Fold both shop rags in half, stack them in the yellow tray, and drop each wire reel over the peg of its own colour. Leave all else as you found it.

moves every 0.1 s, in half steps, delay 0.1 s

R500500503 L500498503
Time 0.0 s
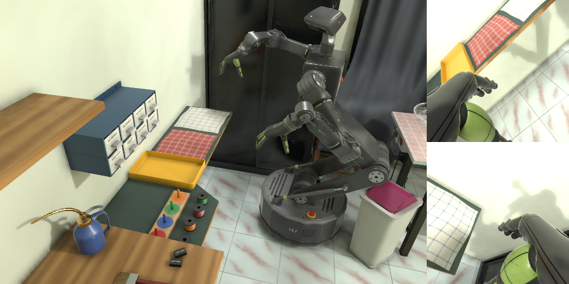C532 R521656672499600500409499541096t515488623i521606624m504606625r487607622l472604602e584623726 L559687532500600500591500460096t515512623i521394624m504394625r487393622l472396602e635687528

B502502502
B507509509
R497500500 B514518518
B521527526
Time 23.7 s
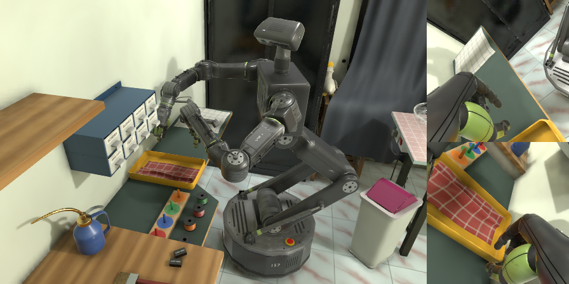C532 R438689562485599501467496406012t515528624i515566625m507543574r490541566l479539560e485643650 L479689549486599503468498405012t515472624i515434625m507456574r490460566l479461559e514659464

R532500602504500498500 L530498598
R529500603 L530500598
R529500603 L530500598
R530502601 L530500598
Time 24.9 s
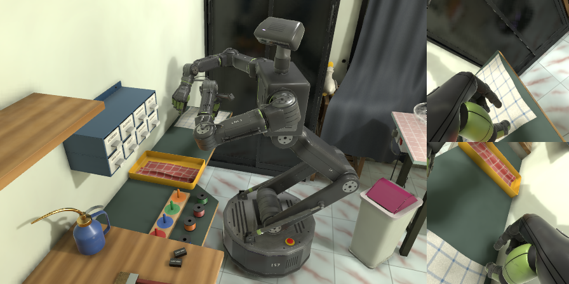C532 R457691629487599503467499406012t515528624i515566625m507543574r490541566l479539560e522643699 L498691614487599503467499406012t515472624i515434625m507456574r490460566l479461559e490662515

R527500599 L529500596e492450586
R528500594 L529500590e494430580
R522498575502500501500 L523500571e500440564
R515498551 L515500548e504460545
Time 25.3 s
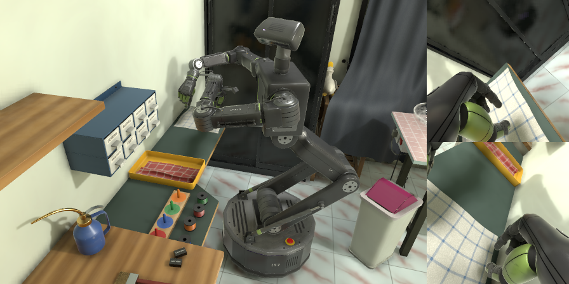C532 R463692650487599503467499406012t515528624i515566625m507543574r490541566l479539560e538642706 L504691635486599503467498406012t515472624i515434625m507456574r490460566l479461559e489653535

R508498523 L506498522e502476524
hold
hold
hold
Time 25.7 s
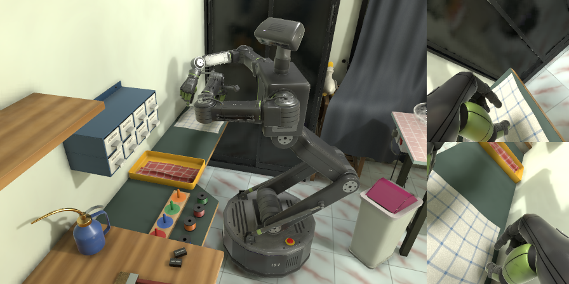C532 R464692655486599504467499405012t515528624i515566625m507543574r490541566l479539560e543641708 L505691639486599504467499406012t515472624i515434625m507456574r490460566l479461559e489647541

L503498500
hold
hold
R501500496
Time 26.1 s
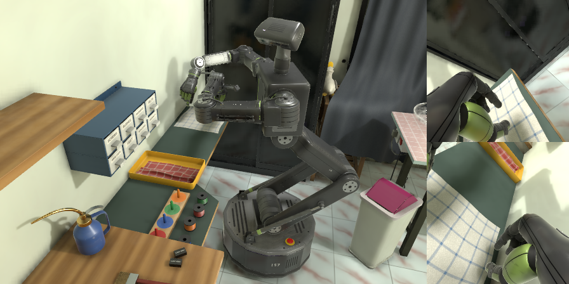C532 R464692655486599504467499405012t515528624i515566625m507543574r490541566l479539560e542641708 L505691640486599504467499406012t515472624i515434625m507456574r490460566l479461559e489647541

hold
hold
hold
R500510500t500487500i500512500 L498512499t500512500i500489500
R497534500t500475500i500524500 L495536504t500524500i500477500
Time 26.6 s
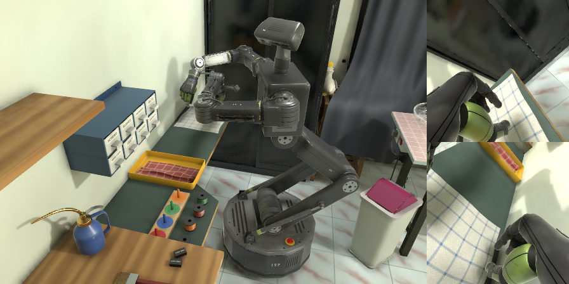C532 R464692655486599504467499405012t515528624i515566625m507543574r490541566l479539560e542641708 L505691639486599504467499406012t515472624i515434625m507456574r490460566l479461559e489647541

R493556503501502498500t500475500i500524500 L490558507498500499500t500525500i500475500
R492570504 L490572507
R492568504502500501500 L489570505
R494556501 L493556503
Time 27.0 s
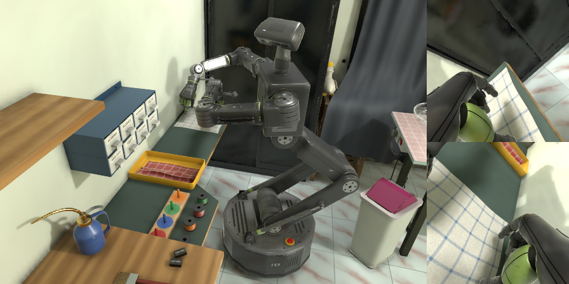C532 R462703655487599504467500406051t515502624i515592625m506543574r490541566l479539560e540644707 L503703641487599503467498406051t515497625i515408626m507456574r490460566l479461559e490653542

R496536499 L496538499
R500520497 L498522499
L497520498
R500516503t500504501 L497516498
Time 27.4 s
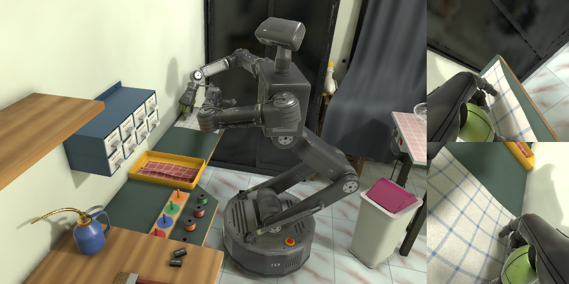C532 R461710655486599505467500406055t515498624i514592625m506543574r490541566l479539560e538646706 L502710641487599505467500406053t515500624i514407625m507456574r490460566l479461559e492659542

R500514503 L497514498
Rt501504501i502501501 Li502498500
R502512501t501504501
Rt501504501 L496512495
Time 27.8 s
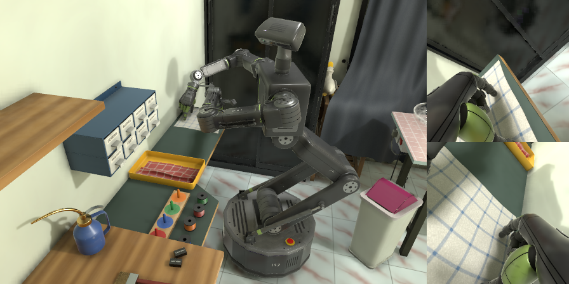C532 R461710656486599506466501406055t515499624i514593625m506543574r490541566l479539560e538645706 L502710642487599505467500406053t515500624i514408626m507456574r490460566l479461559e492659543

Li502497500
Rt500507501i501495501m500500499r500500499l500500499
Rt500513501i501488501m500500497r500500497l500500497 Li502497500
Rt500521500i501481500 Lt500495500i501504500
Rt501522500i502479500m500500497r500500497l501500497
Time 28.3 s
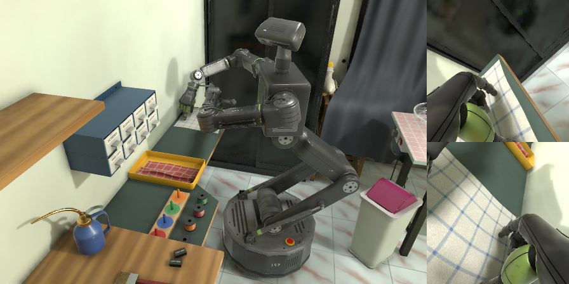C532 R461710656486599505466500406053t515500625i515592626m506544572r490541564l479539558e539645706 L502710642487599505467500405053t515500624i515407625m507456574r490460566l479461559e492659542

R501512498501500498500t501522500m500500497r500500497 Li500505500
R501512498t502521499i502483499m500500497l501501498 Lt500493500i500507500
Rt502518498i502483498m500500497r499500497l500500498 L498510496
R503512502500498497500t502517497i502482497m500500497l500500498 Li501508501
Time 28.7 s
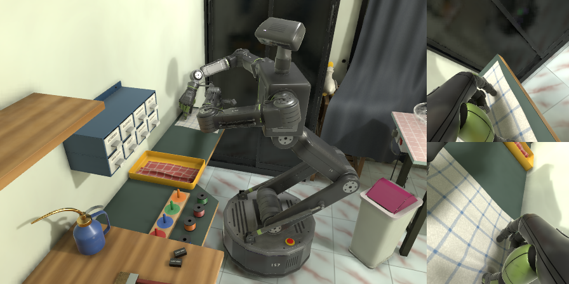C532 R461710655486599506466500406032t514515625i515580626m506544569r491541561l479540555e538645706 L502711642487599505467500406053t514500624i514408624m507456574r490460566l479461559e492659542

Rt502521495i502479495m500500497r500500497l500500498 L497510498499500502500t501492501i501509501
Rt502521496i501483496m500500497r500501497l500501498 L496512495
Rt502520496i500490498m500500497l500501498 Lt501497501
R499508492t502518496i500494499m500501498 L495512494t501498501
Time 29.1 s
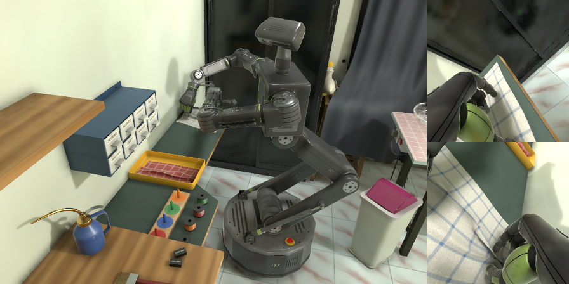C532 R462710657487599506466501406009t514527623i517557621m507544565r490541558l479540552e539645706 L502710642486599505467500406051t514498624i514410625m507456574r490460566l479461559e492659542

Rt503517496i501494499r500501499l500501499
Rt502514497i501494499 Lt501499500i501502500
R499508494t502512497i501494498r500501499 Lt501492501i502509501r500500499
R499510494t502514496i501494498r499501499 L495510494498500499500t501484500i502517500m500500497r500500497l500500498
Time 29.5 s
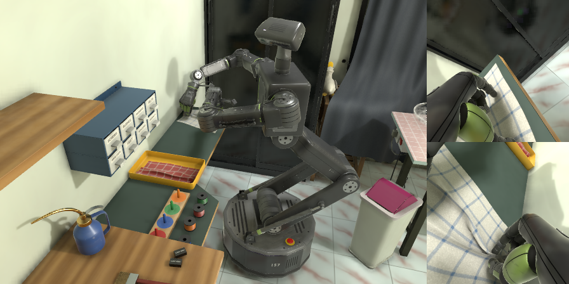C532 R461710656487599506467501406000t515535622i518553621m507544563r490542556l478542551e539645706 L502710642486599505467500406051t514498624i514410625m507456574r490460566l479461559e492658543

Rt502514496i501493498 Lt502477499i503524499l501500497
Rt502515496 L496512495m500500497r500500497
Rt502515496i501493498 Lt502479497i502521497m500500497r500500497l501499497
Rt502517495i501492497 Lt502480497i502519497m500500497r500500497
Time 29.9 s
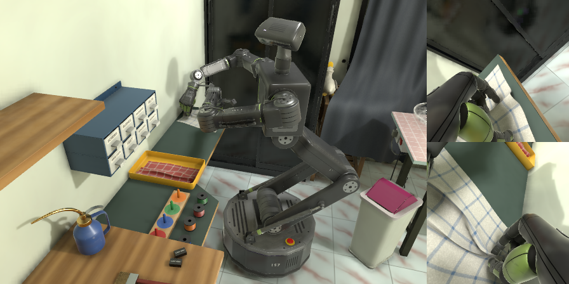C532 R461710656487599506467501406000t515535623i518551622m507545563r489543556l478542551e539645706 L502710642486599505467500406030t514485624i515425625m507456570r490460562l479461557e492658543

Lt502480497i502517497m500500497r500500497l500500498
Rt502518494i501491496 Lt502480497i501511498m500500497r500500497l500500498
Lt503479496i501507498m500500497l500500498
Lt503479495i501506498m500500497r499499498l500499498
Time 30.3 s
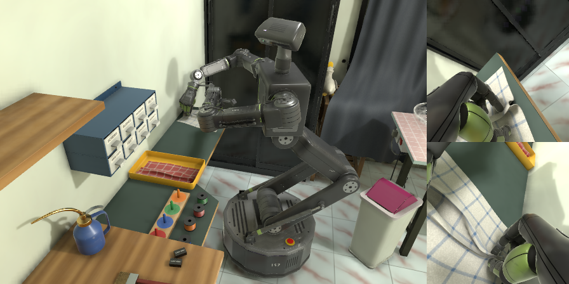C532 R461710656487599506467501406000t515535623i518551622m507545563r489543556l478542551e539645706 L502710641486599503467498406013t514479624i517445621m507456566r491460559l479461553e491658543

Lt502478495i500505499
R499510494 Lt503483496i500504499m500499498r500499499l500499499
Lt503487497i500504499r500499499l500499499
Lt503487497i501505499
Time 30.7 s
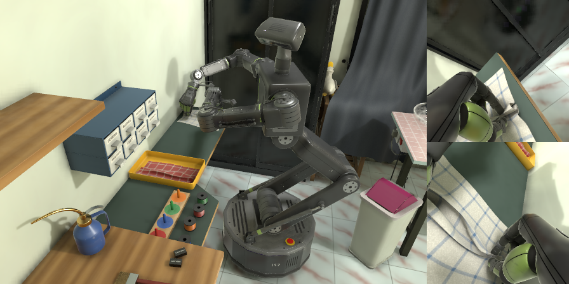C532 R461710656487599506467501406000t515536623i518551622m507545563r489543556l478542551e539645706 L502711641486599503467498406000t514466622i518450620m507455563r490459557l479459552e492658543

Lt503486497i501505499r500499499l500499499
Li501506498r500499499
Lt503484496i501507498r500498499
Rt502516495i501492497 L500508500t503485496
R499508494t502515495i501493497 Lt503486496i501506498
R499506494 L500506500e506518499
R499504494i500494498 L500504500e507522497
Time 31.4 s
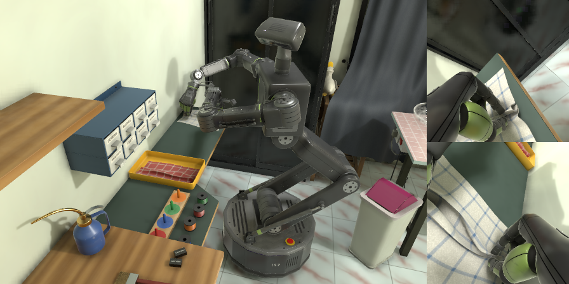C532 R462710656487599506467501406000t515536623i518551622m507545563r489543556l478542551e539645706 L502710641486599503467499406000t514466623i518451622m507455563r490457556l478458551e492658543

R499502494t501514496 L500502500i500505498e506518499
L501500498t502487496e504514501
R498500496t502514496
R498498496 L498498499i501505498
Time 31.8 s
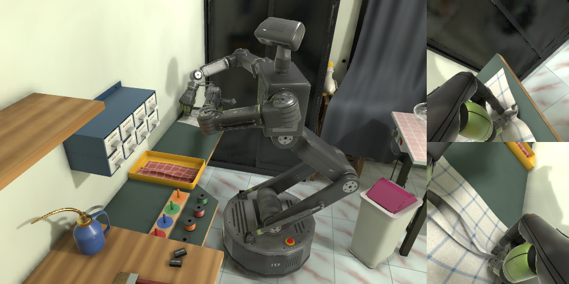C532 R461710656487599506467501406000t515536624i517551623m507545563r489543556l478542551e539645706 L502710641486599503467499406000t514465623i517451622m507455563r490457556l478458551e492661542

L498496499
R501496496 L501494498
R502492497 L501492498t502491498i500503500
R502488497i501494498 L498488499t502496499i500499501
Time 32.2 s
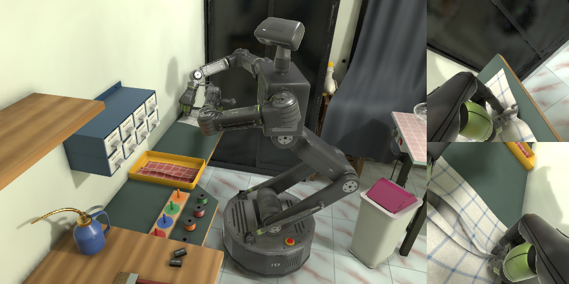C532 R461710656487599505467501406000t514537624i517552623m507545563r489543556l478542551e538645706 L502710641487599504467499406000t514464623i517451622m507455563r490457556l478458551e492662542

R505482496t501508498i500498500m500501499 L496484499m500500501r499501501l500500501
R508474496t501505499i500500501m500501500 L496476499t502496499i500501500
R508468496t501505499i500499500m500500501r500500501l500500501 L497470500m500500502r500501502e494470505
R504468498t501505499i500497499m500499502 L500468500l501501501
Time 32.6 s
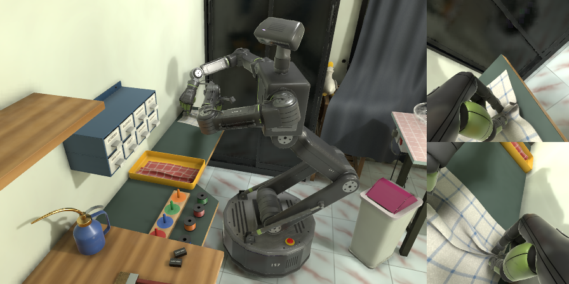C532 R462707655487599505467501406000t514538624i516554624m507545563r489543556l478542551e540644707 L501707642487599504467499406000t514463623i517448624m507455563r490457556l478458551e492660542

R501474498t501505499r500500501 L501474498
R502486497r500500501l501499501
Rm500500501
Rt501505498
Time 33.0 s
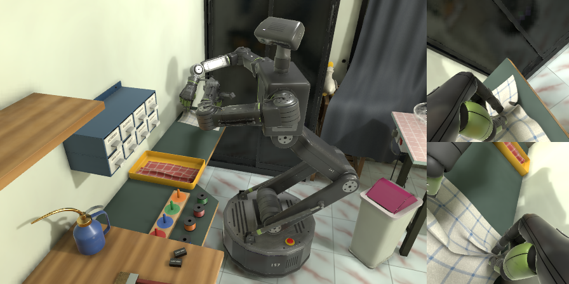C532 R462702655487599505467501406000t514539624i516554625m507544564r490542557l478541552e540643707 L500702642487599504467499406000t514463623i517448624m507455565r490458558l478459552e491656543

Ri501496499
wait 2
R501496498 L502498497
L501498496
L501498496
hold
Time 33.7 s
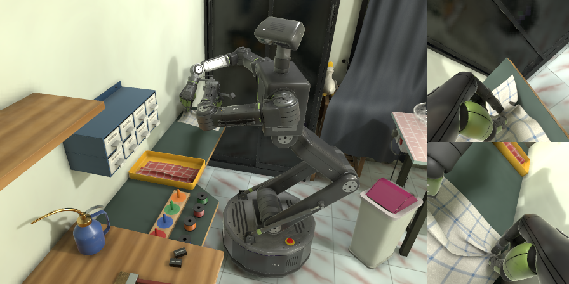C532 R462702655487599505467501406000t514538624i517554625m507544565r490542558l478541553e540643707 L500702641487599504467499406000t514463623i517448624m507455565r490458558l478459552e491656542

hold
R501480498 L503480500
R501458498 L501458498
R503432500 L502434497e491444506
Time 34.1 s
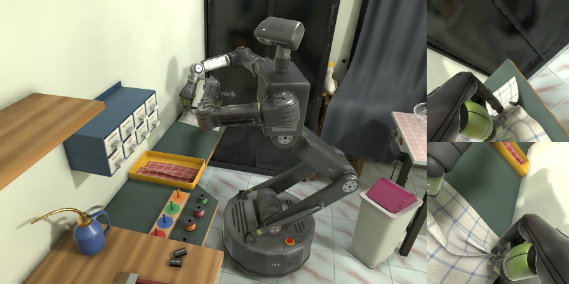C532 R462699655487599505467501406000t514538624i517554625m507544565r490542558l478541553e540643707 L500699642487599504467499406000t514463623i517448624m507455565r490458558l478459552e491655542

R501416498 L502418497e490424503
R502410494500498500500 L502412494499498502500e492408501
R499412484 L499414487e497398490
R493424465t501506498i500495498 L492426467e497416473
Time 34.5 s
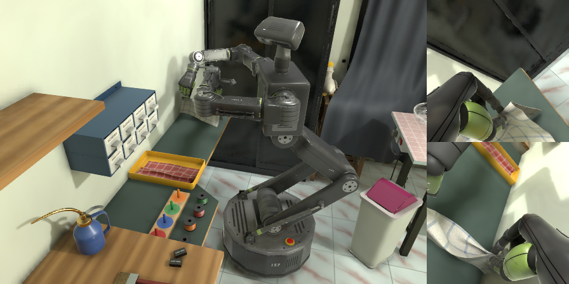C532 R462682655487599505468500405000t514538624i517554625m507544565r490542558l478541553e541640707 L500682641486599504468499405000t514463623i517448624m507455565r490458558l478459552e489640542

R486436445501498498500t501506499i500496499 L488436449501498498500e496432450
R481458427 L482456430t501495499i500503499e494458434
R480476416 L480476419t501496499i500502499e492486425
R479490413i501495498 L478490415t501495499i500504499e495500422
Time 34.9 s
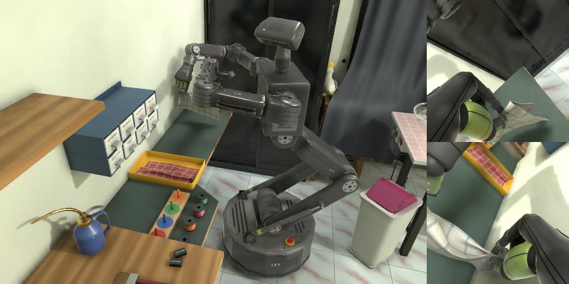C532 R459670642487599505468501405000t514539624i516554625m507544565r490542558l478541553e531638704 L497670629486599504469500405000t514463623i517448624m507455565r490458558l478459552e488624531

R479498413499498502500t502507498 L478498415t502493498i501506498m500500499r500499499l500499499e498510422
R481500414 L480500416498498499500t501492498i501507498e502512420
R481498414 L481498414t501493498i501506498m500500498r500499498e506516420
R479498413 L481498414t502494498i501505498e510524418
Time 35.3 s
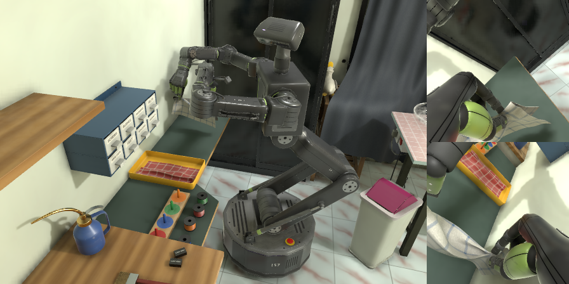C532 R454670624487599505469501405000t514539624i517554625m507544565r490542558l478541553e518638697 L492670610487599504470500405000t514463624i517448625m507455564r490457557l478458551e487626513

R477498412500498500500 L478500415499498502500m499500500r499500500
R479498413 L478500415t502493498i501506498
R481500414499498502500e448494445 L480498416t501494499i500504499
R481500414e451492442 L480500416t501495499m500500501
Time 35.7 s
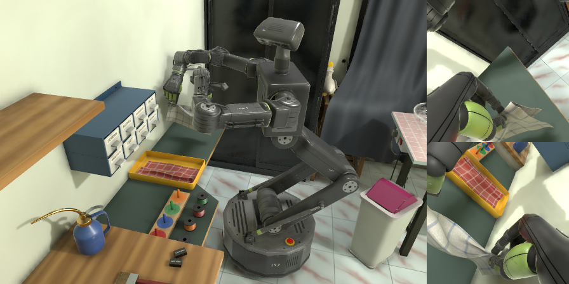C532 R448670605487599505470501405000t514539624i517554625m507544565r490542558l478541553e504637685 L487670591486599504471500404000t514463624i517448625m506455564r489457557l478458551e491630495

R479498413i501494498e451490435 L478500415r500501501l501500501
R479498413t501506498e455492433 L478498415500498500500t501494498
R479498413499498502500e459494431 L481500414
R479498413 L480498416l500501501
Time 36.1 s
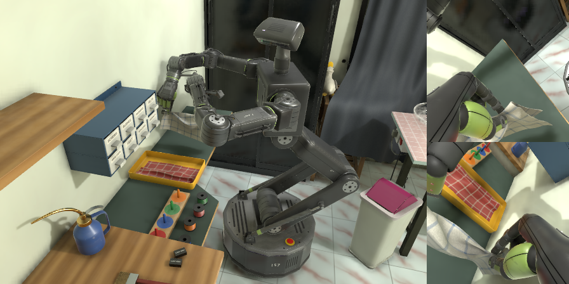C532 R443670586487599505471501404000t514539624i517554625m507544565r490542558l478541553e494635672 L482670573486599504471500404000t514463624i517448625m506455564r490458558l479458552e498634479

R481500414t502508498i501493498 L478498418
R481500414500498500500t502509497i501492497m500500499r500500499l500501499 L477500416498498499500m500501501
R480500416t502511496i502490496m500500498 L478500418
R480500416t502512496i502489496r500501498 L478502418
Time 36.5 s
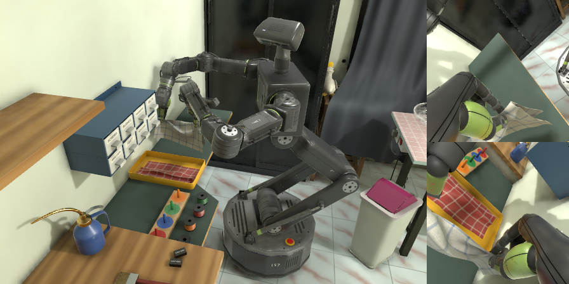C532 R438670567487599505472501404000t514539624i517554625m507544565r490542557l478541552e486634655 L477671554486599504472500404000t514462624i517448625m506456565r490458558l478459553e507637467

R480506419498500503500t502513495i502488495l500500499 L479508420e540506462
R483528428496500502500t502514495i502487495 L482530430e538510468
R485550442493500503500m500501499 L484552444497500500500
R487566453490500503500i501487495 L487564453494500501500
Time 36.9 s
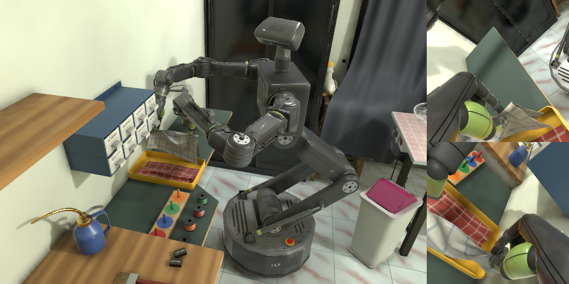C532 R434675549487599503473499404000t515539624i518554625m507545563r490543556l478542551e483636637 L472676537486599504472500404000t514462624i517448625m506456565r490458558l478459553e517639459

R486572458486500505500e502546474 L491568459492500501500
R486568455481500506500 L491566454490500503500
R484562451477502508500 L489562447488500503500
R482560447473502510500 L490560443486498505500
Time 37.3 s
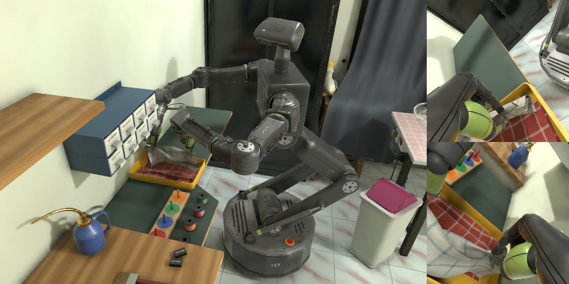C532 R430690538484598492473488405000t514539624i516554625m507545562r490543556l478542551e483646630 L470691526485599498472494404000t514462624i517448625m506456565r490458558l478459553e521644455

R482558450471500509500 L488556445486500505500
R485546459474500508500 L490544456488500503500e509500494
R488532472481502506500 L495530469490500503500e504500498
R495516486t502512496i502489496 L499514484e504502498
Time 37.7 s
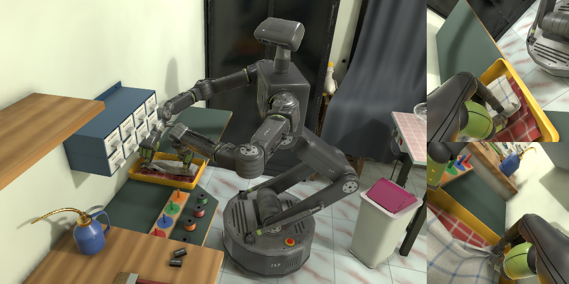C532 R426702527478594474474469409000t514539624i516554625m507545562r490543556l478542551e486659623 L467702514483598489473484405000t514462624i517448625m506456565r490458558l478459553e525646454

R501504498496500502500t502508498i501493498
Rt502506498i501495498m500499501r500500501
Ri501494498m500499502l501500501
hold
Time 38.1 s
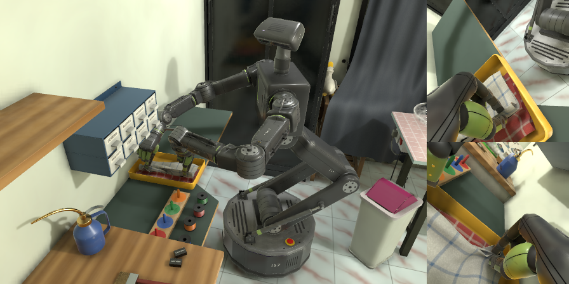C532 R426704526477593471474466410000t514539624i516554625m507545563r490543557l478542551e487662621 L467704513482598488473483405000t514462624i517448625m506456565r490458558l478459553e525646453

Rr500499501
Rm500500501 L500496503
R502494504 L501496506
Rl500499501
hold
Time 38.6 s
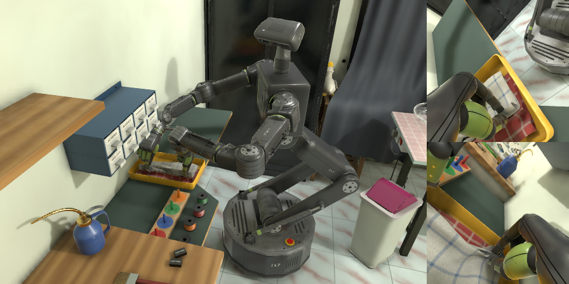C532 R426703526477593471474466410000t514539624i516554625m507544565r490542558l478541552e487662622 L467703513482598488473483405000t514462624i517448625m506456565r490458558l478459553e525646453

R502498501 L502498501
hold
R503498500t501506498i500496498m500500501r500500501 L501498498t501496499i500503499m500500501r500500501
R501498498t501499500i500502500m500499503r500500503l501499502e497492493 L500498497t501501500i500496500m500501503r500500502l501501502
R500498493t501492500i499509500m500498505r500499504l501499506e498488486 L499498494t501508500i499489500m500500507r500502507l500501504
R499496487t501489500i499511500m500498505r500497505e500490480 L498498489t501510501i499487501m500500506l500501503
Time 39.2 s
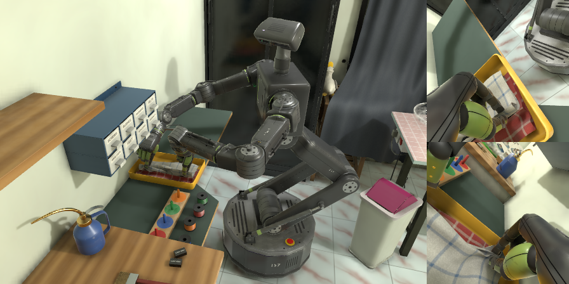C532 R425703526478593471474466410000t514539624i516555625m507544566r490542559l478540553e486661621 L467704513482598488473483405000t514462624i517447625m506456567r490458559l478460553e525647453

R497496483m500499504r500498504e501494471 L497496483i499490501m500500505
R496496482r500499503l500500502e504494468 L497496480m500500502r500500502l501500502
R496492482m499500502 L496492482m500500501
R498488486m499501502r500501501 L496488485
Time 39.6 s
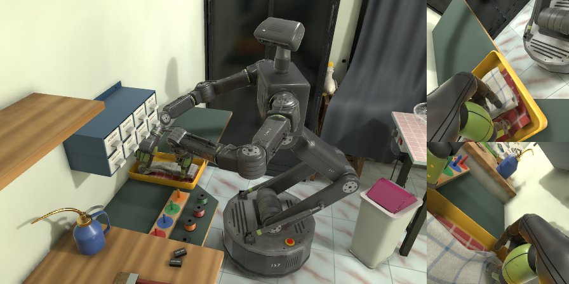C532 R424703522478593471474466410010t515528624i515565625m507542572r490539564l479539559e487659616 L466703509482598488473483405012t515472625i516435626m506456574r490460565l478461557e526646453

R501476496r500501501 L497478490l500500502
R503462507m500501501 L501462498
R505454514 L502454501
R505454516 L502454501497500500500l501500500
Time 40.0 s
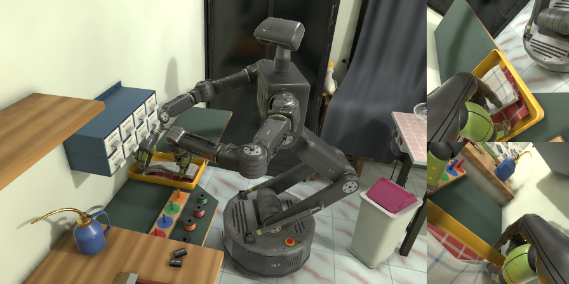C532 R424699520477593471474466410012t515528624i515566625m506543574r490540566l478539560e486657615 L465699507482598488473483405012t515473625i516435626m506456574r490460566l478461559e527645452

R506466512 L502466501
hold
R503496502
hold
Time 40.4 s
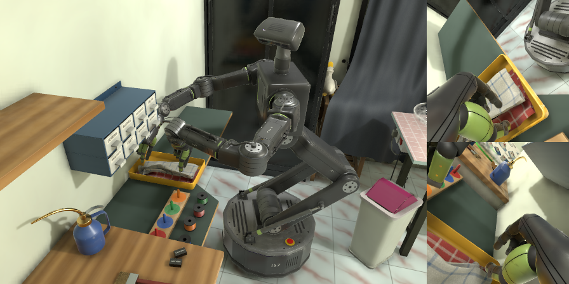C532 R425692523477593471474466410012t515528624i515566625m506543574r490540566l478539560e485653619 L465692507482597487473482405012t515473625i516434626m506456574r490460566l479461559e527643452

hold
R506494509503500500500t500487500i500513500 L506494499502492501500t500510500i500489500
R511492515t500484500i500516500 L508490496502482501500t500516500i500483500
R514490522506500499500 L510488490503474502500
